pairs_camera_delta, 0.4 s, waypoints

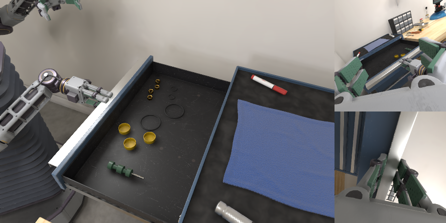R -226 -41 880, 93 33 -16, 10 -66 -75, 25. L -376 -373 869, 62 63 -47, -79 48 -39, 112. Camera 684, 2 -68 -73

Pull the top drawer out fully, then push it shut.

R: position x=-6 y=-4 z=+4 rotation rx=+0.2 ry=-0.9 rz=+0.7 grip=-24 | L: position x=+1 y=+0 z=+0
